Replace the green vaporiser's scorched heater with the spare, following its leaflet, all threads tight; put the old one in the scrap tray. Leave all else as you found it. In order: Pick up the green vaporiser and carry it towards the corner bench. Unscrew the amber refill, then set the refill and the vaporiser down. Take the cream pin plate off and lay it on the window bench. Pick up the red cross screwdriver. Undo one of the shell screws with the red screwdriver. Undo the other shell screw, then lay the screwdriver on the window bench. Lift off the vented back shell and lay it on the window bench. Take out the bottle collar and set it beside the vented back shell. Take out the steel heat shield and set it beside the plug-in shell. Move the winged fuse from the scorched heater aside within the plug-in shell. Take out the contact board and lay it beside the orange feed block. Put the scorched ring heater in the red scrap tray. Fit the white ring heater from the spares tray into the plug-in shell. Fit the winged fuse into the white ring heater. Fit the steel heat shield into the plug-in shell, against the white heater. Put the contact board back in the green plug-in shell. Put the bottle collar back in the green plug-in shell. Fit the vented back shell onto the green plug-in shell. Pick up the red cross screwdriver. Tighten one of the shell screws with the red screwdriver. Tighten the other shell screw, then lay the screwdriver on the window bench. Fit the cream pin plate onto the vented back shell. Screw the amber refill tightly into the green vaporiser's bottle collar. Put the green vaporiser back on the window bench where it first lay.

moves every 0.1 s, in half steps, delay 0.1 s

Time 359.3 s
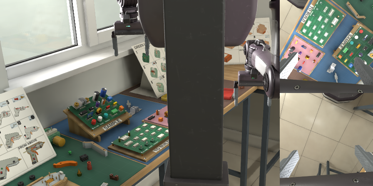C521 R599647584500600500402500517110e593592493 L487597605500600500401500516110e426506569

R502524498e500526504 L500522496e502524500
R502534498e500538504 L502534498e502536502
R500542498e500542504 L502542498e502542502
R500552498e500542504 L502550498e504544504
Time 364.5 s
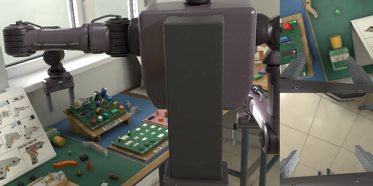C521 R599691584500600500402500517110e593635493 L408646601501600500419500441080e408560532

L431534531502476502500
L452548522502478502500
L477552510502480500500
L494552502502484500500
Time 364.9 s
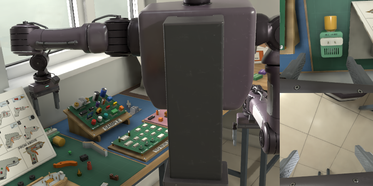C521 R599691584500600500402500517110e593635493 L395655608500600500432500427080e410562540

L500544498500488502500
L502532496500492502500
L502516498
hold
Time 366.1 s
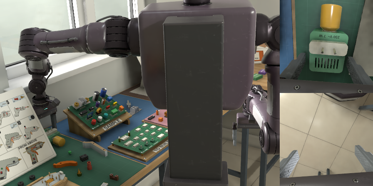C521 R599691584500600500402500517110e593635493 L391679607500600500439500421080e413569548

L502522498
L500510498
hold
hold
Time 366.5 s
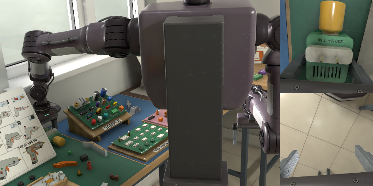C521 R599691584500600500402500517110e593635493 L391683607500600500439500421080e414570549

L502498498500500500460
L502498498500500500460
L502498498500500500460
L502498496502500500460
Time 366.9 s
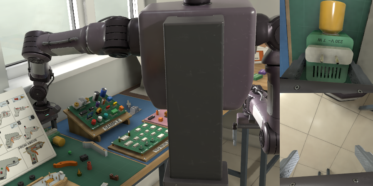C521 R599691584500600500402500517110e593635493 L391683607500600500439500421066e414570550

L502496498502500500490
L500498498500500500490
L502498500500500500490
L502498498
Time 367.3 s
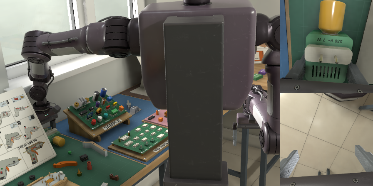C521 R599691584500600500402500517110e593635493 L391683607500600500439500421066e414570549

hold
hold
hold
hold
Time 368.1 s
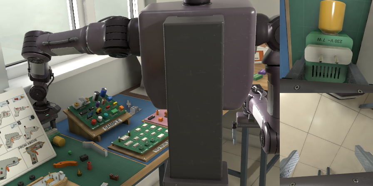C521 R599689587501600503402501517110e594635495 L391683607500600500439500421066e414570549

R494462574527498492500
R491448592533498492500
R482434603539496493500e539498545
R471422612545492493500e548494550
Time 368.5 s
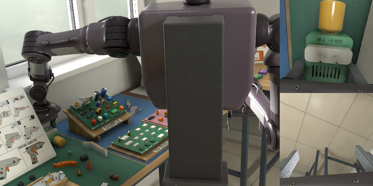C521 R596678607508596527401503516110e601635502 L391683607500600500439500421066e414570549

R459410613548490500500e552488556
R444400610550488504500e556482560
R430396597549484510500e557476563
R418396580547478514500e561468563
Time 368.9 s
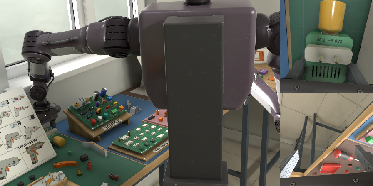C521 R584657632502580560400497507110e614631515 L391683607500600500439500421066e414570549

R411404559539474519500e565458565
R411420535528470522500e567450565
R417440510516468523500e568442561
R433460489504470524500e568432555
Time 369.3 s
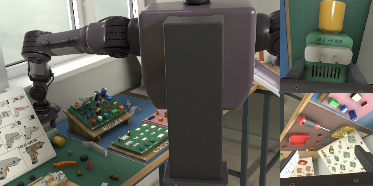C521 R564639641477563574403483484110e629620529 L391683607500600500439500421066e414570549

R454478472492474523500e564424549
R477492460480478521500e561422543
R499500456473484516500e555420536
R522504453467492514500e550418528
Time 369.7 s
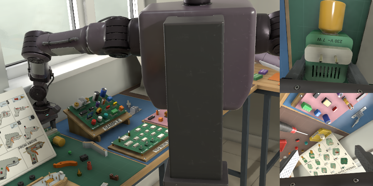C521 R558637634457566561410466472110e642603538 L391683607500600500439500421066e414570549

R540506453463500511500e545418519
R554506454459506509500e539420513
R564502455460512505500e534424507
R570498455460518505500e528432500
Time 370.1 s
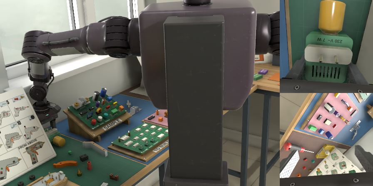C521 R569638624454578543412454488110e652586540 L391683607500600500439500421066e414570549

R572496455460522505500e524438496
R571494457462524503500e521444494
R565490459466524501500e517450493
R559488462470524502500e515458489
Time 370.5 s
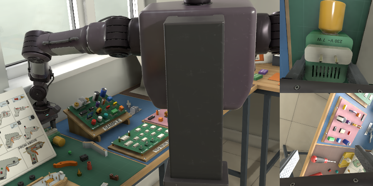C521 R582637616458586529413452514110e657576538 L391683607500600500438500421066e414570549

R551488466472522502500e511464491
R542490469476520500500e506474494
R534492476482516501500e504482496
R523494482488512501500e504484494
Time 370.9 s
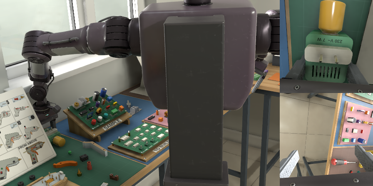C521 R593635609461590517419457539110e660567534 L391683607500600500439500421066e414570549

R515494489494506502500e502492498 Le504496506
R504496494498502500500
hold
hold
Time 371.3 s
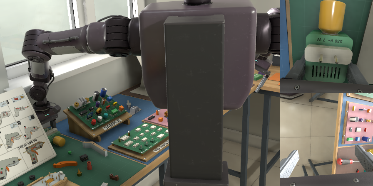C521 R595634608461591516420458543110e661566533 L391683607500600500439500421066e414569550

hold
hold
hold
R502498496
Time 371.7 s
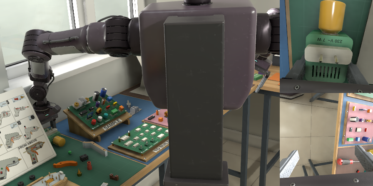C521 R595634608461591516420458543110e661566533 L391683607500600500439500421066e414569550

R504498494
hold
hold
hold
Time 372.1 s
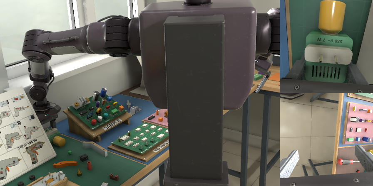C521 R595634607461591516420458543110e661566533 L391683607500600500439500421066e414569550

L502472498
L504442498
L512418501
R502498496 L524406498
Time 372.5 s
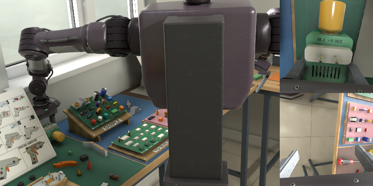C521 R595634607461591516420458543110e661566533 L392673607500600501439500421066e411565544

L545410485500502500500
L562426471500504500500
L576448456500506500500
L582466446498506498500
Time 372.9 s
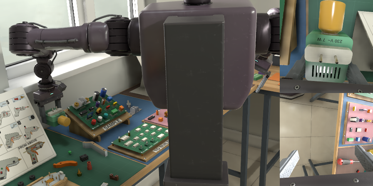C521 R595634607461591516420458543110e661566533 L402658603499600501437500422066e409561535

L587474442498508498500e493494455
L589478443500512498500e497498458
L594480453500518498500
L597482463498526500500
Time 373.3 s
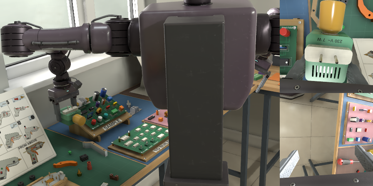C521 R595634607461591516420458543110e661566533 L421652591500600501431500428066e407558523

L602484482498536500500
L604488498500546500500
L603492514500554498500
L601494524498558498500
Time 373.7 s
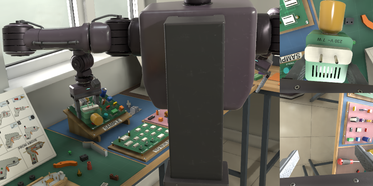C521 R595634607461591516420458543110e661566533 L446650589500600501410500457066e408559530

L598494527498558500500
L596494531500558500500
L596494531500560500500
L594494531500560500500e543512596
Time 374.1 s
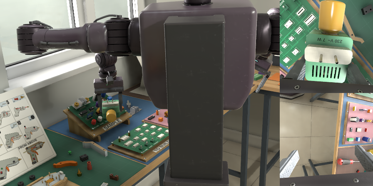C521 R595634607461591516420458543110e661566533 L468649596500600500400500502066e414564550

L594496531500560498500e551496594
L596494531500560498500e559480593
L596494529500560500500e569470591
Re500498504 L594494529502560500500e580462586
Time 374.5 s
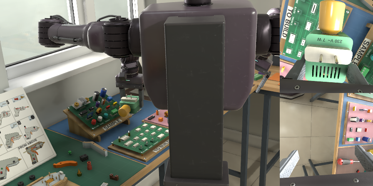C521 R595634607461591516420458543110e661566533 L489648604500600500412500548066e427560571

L594494529502558500500e588454577
L594494531500558500500e597450570
L594494531500560500500e600464560
L592494531500560500500e593480547
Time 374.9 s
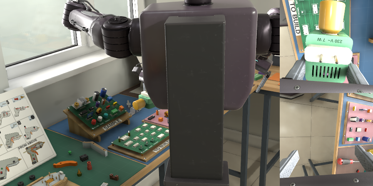C521 R595634607461591516420458543110e661565533 L508648610500600500438500578066e442552583

L590494529500558500500
L586496529500554500500
L576496524500548498500
L565496521502542498500
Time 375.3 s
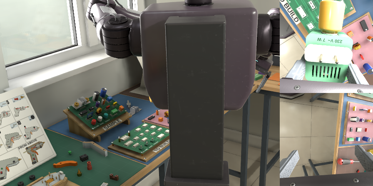C521 R596634607461591516420458543110e661565533 L530647618500600499481500598066e466549593

L553496516502536500500
L539496513500526500500
L519496507500514500500
L504496500
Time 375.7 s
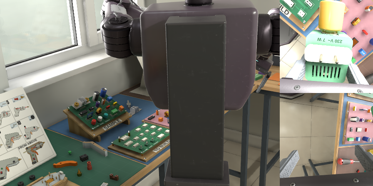C521 R596634607461591516420458543110e661565533 L539647621500600500502500600066e476549594

hold
hold
hold
hold
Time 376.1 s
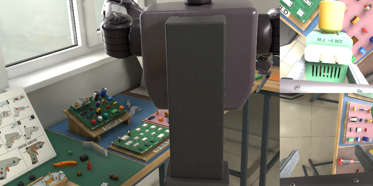C521 R596634607461591516420458543110e661565533 L539647621500600500502500600066e476549594

L496498498
L494500498
L494498500
hold
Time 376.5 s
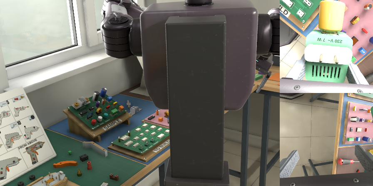C521 R596634607461591516420458543110e661565533 L539647621500600500502500600066e475549594

L496498498
hold
B501499500
B503496502
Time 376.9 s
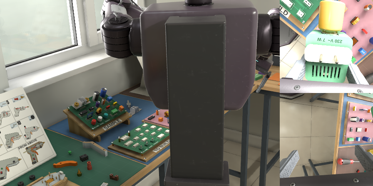C521 R596634607461591516420458543110e661565533 L538647621500600500502500600066e475549594

B505492506
B509487510
B513483513
L502498500 B516478515
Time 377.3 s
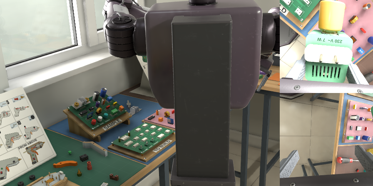C521 R597634611461591515419458541110e664565537 L540647623500600500500500600066e477549595

B518474518
B521471521
B524467524
B527463527
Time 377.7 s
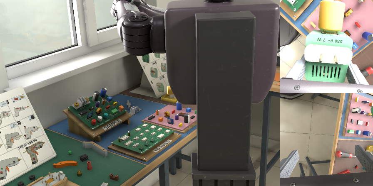C521 R604634621460591513417458536110e674565550 L546647630500600500494500600066e484549598

B529460529
B532457531
B534454533
B536451535
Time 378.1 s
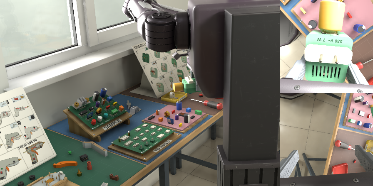C521 R612634637459591509414458528110e688565572 L553647641500600500484500599066e494549603

B538449537
B539447538
B540446539
B542445541
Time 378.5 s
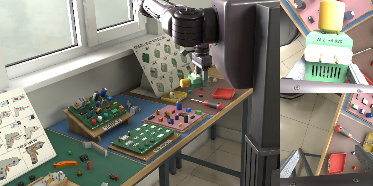C521 R621634662458591503411458517110e706565611 L563647658500600500472500596066e511549613

B543444542
B543443542
B543442542
B543442542
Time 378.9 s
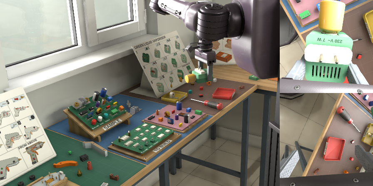C521 R626634687458591498409458505110e717565647 L569647675500600500459500591066e523549624

B543443541
B543444541
B542445540
B540446539
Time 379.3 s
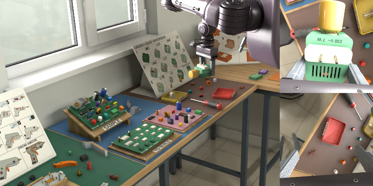C521 R629634712458591492410458493110e724565685 L573647693500600500448500585066e534549637

B539448538
B537450537
B536452535
B534454533
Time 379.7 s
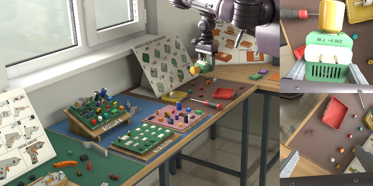C521 R628634735459591488411458483110e726565718 L575647710500600500438500579066e542549649

B531457531
B529461529
B527464526
B523467523
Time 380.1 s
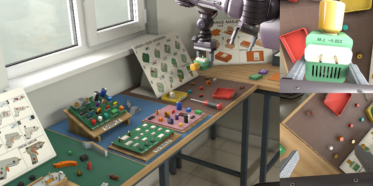C521 R625634753461591484413458475110e724565745 L575647723500600500431500573066e548549659

B520471521
B518475518
B515480515
B512484512
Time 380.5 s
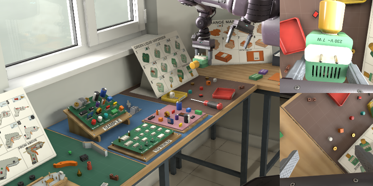C521 R623634764462591482414458470110e722565762 L574647731500600500427500569066e551549666

B508488508
B505492505
hold
hold
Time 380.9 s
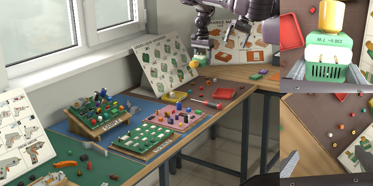C521 R622634767462591481415458469110e721565767 L574647734500600500426500567066e552549668

hold
hold
hold
hold
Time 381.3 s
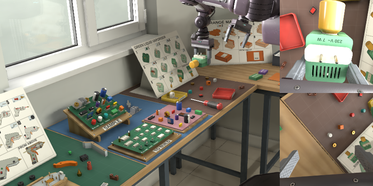C521 R622634767462591481415458469110e721565767 L574647733500600500426500568066e552549668

hold
hold
hold
L502498496500538500500
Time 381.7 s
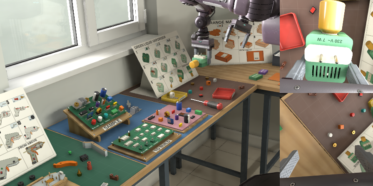C521 R622634767462591481415458469110e721565767 L574647733500600500426500568066e552549668

L506498496500578500500
L506498496500590500500
L506496496500590500500e513474509
L508496495500590500500
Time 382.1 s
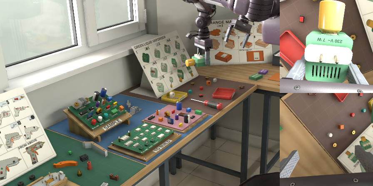C521 R622634767462591481415458469110e721565767 L575647733500600500482500598066e554545669

L506496494502590502500
L506498494502590500500
L506498496500590500500e517476511
L506498496500592500500
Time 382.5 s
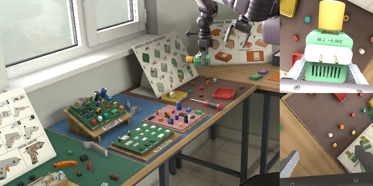C521 R622634767462591481415458469110e721565767 L577647733500600500549500587066e557539671

R498500494498500504460 L506496496500592500500e510492507
R489508481491502519460 L506496494500590500500
R480514468481502537460 L506498494502590500500e502504504
R481516462477502544500 L508496497502590500500
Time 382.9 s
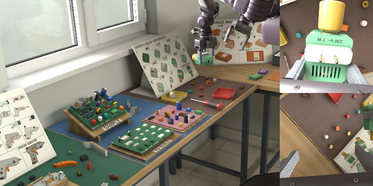C521 R620636764450583475422444473099e727569765 L578647732500600500594500534066e558538671

R479514462476502546460 L506498494500590500500e502504504
R479514462476502548463 L506498496500590500500
R479514462476502548500 L504498496502590500500e504500504
R481512464476504546500 L504498496502592500500e502504504
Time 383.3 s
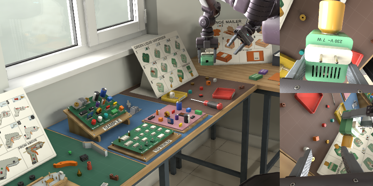C521 R615640756425554463446417487047e737575759 L580647732500600500594500465066e559537672

R483510465474502546500 L506498494500590500500e500504502
R483510465474502548500 L506498494500590500500
R485512465476502546500 L506498496500584500500e502500502
R488510469479502541500 L504496498502552500500
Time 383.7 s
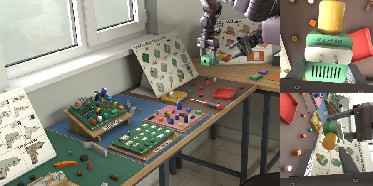C521 R612643749411517457478403505047e736585756 L581647732500600500550500414066e559536672

R490508475483502533500
R495504484491500519500 L498498496500502498500
hold
L500498498500500500500
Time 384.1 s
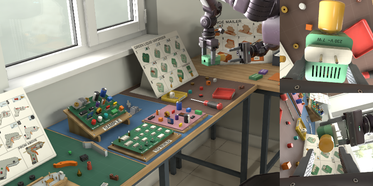C521 R610644746410500456494401514047e733593754 L581647732500600500544500410066e559537672

hold
hold
hold
R498498496
R496498496
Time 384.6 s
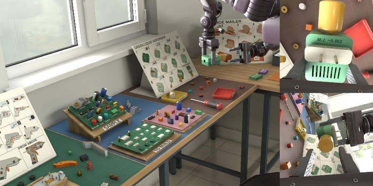C521 R610644746410500456494401514047e733593754 L581647732500600500544500410066e559537672

hold
hold
hold
R494498494488500493500
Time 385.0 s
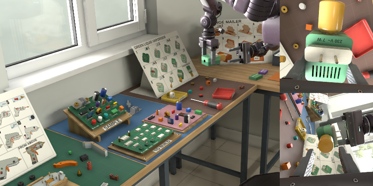C521 R610644746410500456494401514047e733593754 L581647732500600500544500410066e559537672

R487500489477502488500
R485500489473502486500
R485500489471500486500e486508503
R479498486473500488500
